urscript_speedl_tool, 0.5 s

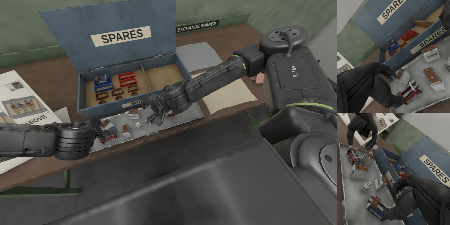R -77 457 294, -11 99 9, -79 -14 59, 44, tips 13 11 105, 20 68 106, 5 68 105, -8 34 56, -18 33 50. L -261 457 197, -3 100 4, 50 5 -87, 44, tips 13 -11 104, 20 -68 105, 5 -68 106, -8 -34 55, -18 -33 50. Base. Head -20 58. Camera 544, 0 85 53, 100 0 0

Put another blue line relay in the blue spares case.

speedl(in_tool([0.001, -0.001, 0.011, 0.00, 0.00, 0.00]), a=5) # right
rq_move(113) # right
set_thumb([0.000, 0.000, 0.000]) # right
set_index([0.000, 0.000, 0.000]) # right
set_middle([0.000, 0.000, 0.000]) # right
set_ring([0.000, 0.000, 0.000]) # right
set_little([0.000, 0.000, 0.000]) # right
speedl(in_tool([-0.009, 0.001, 0.010, 0.00, 0.00, -0.02]), a=5) # left
rq_move(135) # left
set_thumb([0.000, -0.009, 0.000]) # left
set_index([0.000, 0.004, 0.000]) # left
set_middle([0.000, 0.009, 0.000]) # left
set_ring([0.000, 0.000, 0.000]) # left
set_little([0.000, 0.000, 0.000]) # left
set_base([0.000, 0.000, 0.000])
set_head([0.00, 0.00])
